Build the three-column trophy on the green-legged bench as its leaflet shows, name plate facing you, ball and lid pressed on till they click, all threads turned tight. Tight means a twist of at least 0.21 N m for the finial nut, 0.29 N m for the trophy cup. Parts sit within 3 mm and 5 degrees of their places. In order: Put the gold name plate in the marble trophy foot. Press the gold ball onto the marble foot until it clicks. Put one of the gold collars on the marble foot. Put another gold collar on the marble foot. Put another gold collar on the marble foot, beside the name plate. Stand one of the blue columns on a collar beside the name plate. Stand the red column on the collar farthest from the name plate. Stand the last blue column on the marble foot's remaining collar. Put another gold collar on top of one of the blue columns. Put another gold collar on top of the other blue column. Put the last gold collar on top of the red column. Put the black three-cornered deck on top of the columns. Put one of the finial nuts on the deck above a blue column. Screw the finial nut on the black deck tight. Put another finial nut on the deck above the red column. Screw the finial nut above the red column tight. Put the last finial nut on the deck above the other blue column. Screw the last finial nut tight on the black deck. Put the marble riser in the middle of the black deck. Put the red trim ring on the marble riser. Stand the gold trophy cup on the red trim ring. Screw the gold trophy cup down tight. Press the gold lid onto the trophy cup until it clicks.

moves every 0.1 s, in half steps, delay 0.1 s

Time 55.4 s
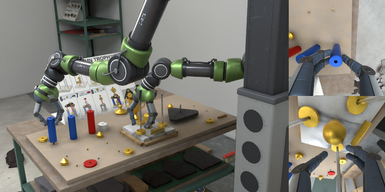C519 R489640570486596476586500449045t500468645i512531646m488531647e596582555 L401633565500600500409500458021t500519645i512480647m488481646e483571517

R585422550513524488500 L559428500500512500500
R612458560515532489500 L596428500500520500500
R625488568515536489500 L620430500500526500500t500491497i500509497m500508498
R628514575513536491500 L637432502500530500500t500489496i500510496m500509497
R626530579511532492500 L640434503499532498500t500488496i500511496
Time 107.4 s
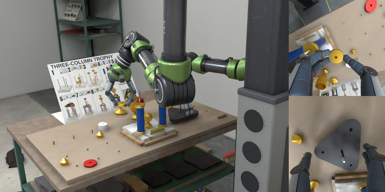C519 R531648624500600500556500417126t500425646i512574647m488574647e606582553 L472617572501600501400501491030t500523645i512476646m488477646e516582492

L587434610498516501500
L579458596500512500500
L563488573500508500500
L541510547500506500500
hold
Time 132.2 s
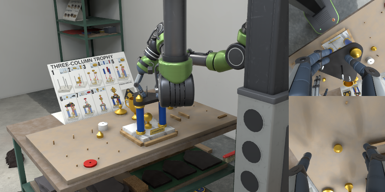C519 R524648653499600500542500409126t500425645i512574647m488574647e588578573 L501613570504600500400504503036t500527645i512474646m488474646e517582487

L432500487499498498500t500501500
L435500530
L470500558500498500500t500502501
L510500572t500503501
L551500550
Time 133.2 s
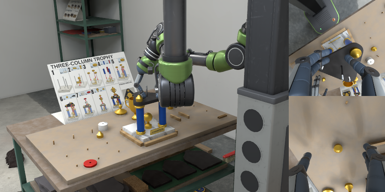C519 R524648653500600500542500409126t500425645i512574647m488574647e588578573 L501613570505600500400505502036t500527645i512474646m488474646e517582487

L433500486t500500501
L431500525t500501500
L451500538
L470500534t500503500
hold
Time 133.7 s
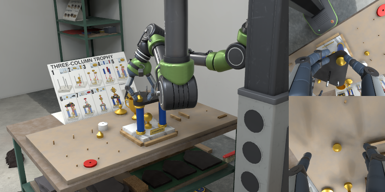C519 R523648653500600500542500409126t500425645i512574647m488574647e588578574 L491613566506600500400506500036t500527645i512474646m488474646e518582485

L498498504
hold
hold
hold
hold
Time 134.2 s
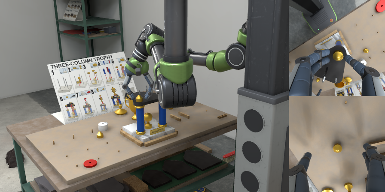C519 R523648653500600500542500409126t500425645i512574647m488574647e588578573 L489613569505600500400505501036t500528645i512474646m488474646e518582487

hold
hold
hold
hold
L520498520
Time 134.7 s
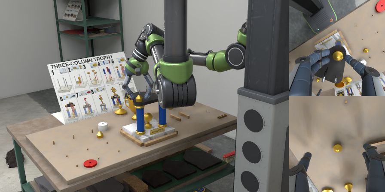C519 R523648653500600500542500409126t500425645i512574647m488574647e588578574 L489613569505600500400505501036t500528645i512474646m488474646e518582487

L540498538
L565498532
L578500506
L564500466t500497500
L538500436t500496500
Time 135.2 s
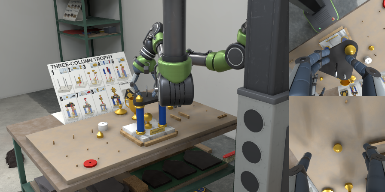C519 R523648653500600500542500409126t500425645i512574647m488574647e588578574 L498613573505600500400505501039t500530645i512474646m488474646e517582491

L490500431t500497500
L450500447t500499500
L431500490t500501500
L435500530
L468500562t500506501
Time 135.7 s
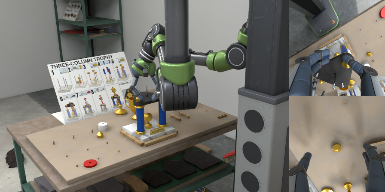C519 R523648652500600500542500409126t500425645i512574647m488574647e588578574 L494613564506600500400506501031t500522644i512474646m488474646e518582482

L509500575t500507502
L550504553t500505501
L574504513t500502501
L565500468
L537498434t500498500
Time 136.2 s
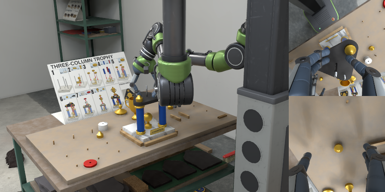C519 R523648654500600499542500409126t500425645i512574647m488574647e588578574 L498613574505600500400505501040t500531646i512474646m488474646e517582491

L490498428t500498500
L451504439t500497500
L431508476
L428510510
L446506524498488501500
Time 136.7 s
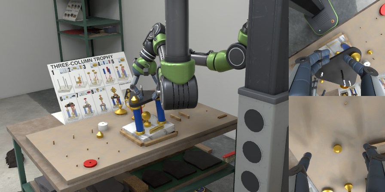C519 R524648653499600500542500409126t500425645i512574647m488574647e588578573 L495612565505600500400505502026t500517643i512474646m488474646e518582482

L459504525501480504500t500516504
L470508517500470507500t500524506
L475512510500464507500t500529507
L477514509500464507500t500533508
L479514505499470506500t500537508m500499501
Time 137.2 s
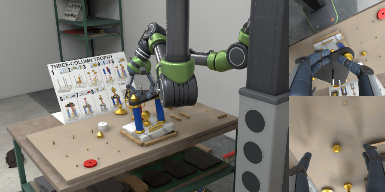C519 R524648653499600500542500409126t500425645i512574647m488574647e588577574 L491612568502600500401502487018t500509640i512474646m488475646e517582488

L482516503498480504500t500539507m500497501
L486516498t500537505m500499501
L491520491497494500500t500534503m500497501
L495516486i500499501m500497502
Lt500488499m500499500
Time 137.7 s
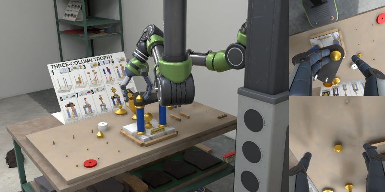C519 R523648653500600499542500409126t500425645i512574647m488574647e588578574 L487614569500600500403500476059t500551647i512474646m488474647e517582491

Lt500477499
Lt500478499
Lt500488499
hold
hold
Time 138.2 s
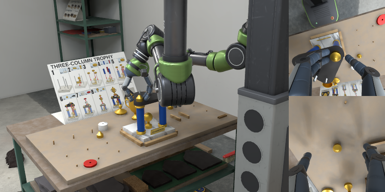C519 R523648653500600500542500409126t500425645i512574647m488574647e588578573 L488614569500600500403500475038t500529646i512474647m488474647e517582491

hold
hold
Lt500495500i500505500m500504500
Lt500487500i500512500m500512500
Lm500512500
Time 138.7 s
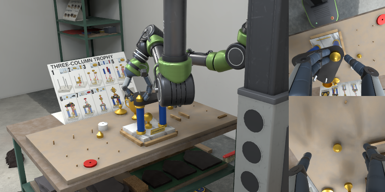C519 R523648653500600500542500409126t500425645i512574647m488574647e588578573 L488614569500600500403500475033t500525646i512476647m488475647e517582491

Lt500492497i500507498m500506498
Lt500486493i500513495m500512495
Lt500479489i500518492m500517493
L499498498501504502500t500477488i500520491m500519492
L500496500501522502500t500476487i500522490m500521491
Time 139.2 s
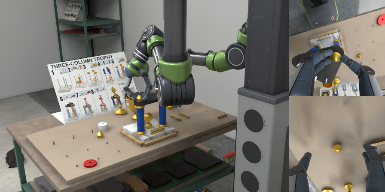C519 R523648653500600500542500409126t500425645i512574647m488574647e588578574 L488614569500600500403500475018t500516644i512482646m488481646e517582491

L500496500500542500500t500476487i500522490m500522491
L500496500500558500500
L500496500500566500500i500522490
L502496499501568502500
L502496499501568502500
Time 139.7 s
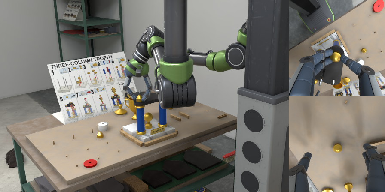C519 R523648653500600500542500409126t500425645i512574647m488574647e588578574 L488614569501600499400501505016t500516643i512482646m488482646e518582487

L502496499501568502500
L502496499501570502500
L502496499501570502500
L502496499501570502500
L502496499501570502500
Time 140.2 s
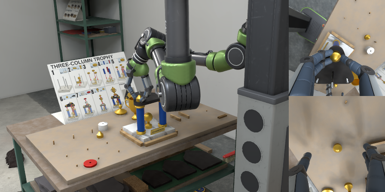C519 R523648653500600500542500409126t500425645i512574647m488574647e588578574 L488614569500600499416500554016t500516643i512482646m488482646e519582478

L502496499502570499500
L500496497502570499500
L499496498503566500500
L499496498501548502500
hold
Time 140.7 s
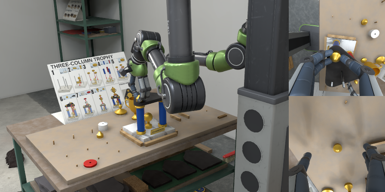C519 R523648653500600500542500409126t500425645i512574647m488574647e588578574 L488614570500600500444500583016t500516643i512483646m488482646e521581475

hold
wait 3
L500500497
hold
hold
hold
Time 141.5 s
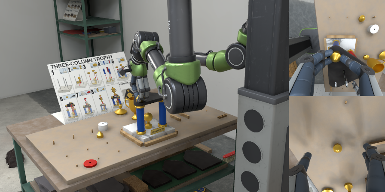C519 R523648653500600500542500409126t500425645i512574647m488574647e588578574 L488614570500600500451500587016t500515643i512483646m488482646e522581474

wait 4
Lt500484493i500516494m500516494
Lt500495498i500505498m500505498
Lt500501500i500499500m500499500
Lt500502500i500498500m500498500
Lt500503500i500497500m500497500
Lt500504500i500496500m500496500
Lt500507501i500494500m500495500
Lm500495500
Lt500505501m500497500
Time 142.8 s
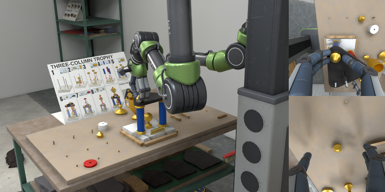C519 R523648653500600500542500409126t500425645i512574647m488574647e588578574 L488614570500600500451500587030t500523644i512476646m488476646e522581474

Lt500503501
L502498499
L502494496498494497500
L502490496495490496500
L503488493494486495500
L510490493492482496500
